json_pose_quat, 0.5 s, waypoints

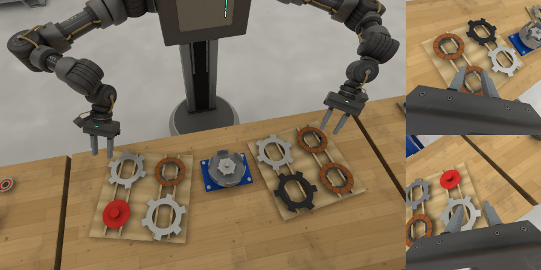R 545 -457 118, 62 -26 -74, -40 -92 0, 46. L 617 352 127, 53 -43 -73, -62 -78 1, 36. Base. Camera 939 -155 833, -48 7 -87, 19 98 -2
{"right": {"position": [0.545, -0.457, 0.118], "rotation": [0.071, 0.912, -0.189, 0.356], "gripper": 0.046}, "left": {"position": [0.617, 0.352, 0.127], "rotation": [0.127, 0.880, -0.303, 0.343], "gripper": 0.036}, "base": [0.000, 0.000, 0.000]}

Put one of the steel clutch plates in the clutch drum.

{"right": {"position": [0.569, -0.451, 0.089], "rotation": [0.091, 0.899, -0.232, 0.360]}, "left": {"position": [0.644, 0.379, 0.089], "rotation": [0.100, 0.891, -0.256, 0.360]}}
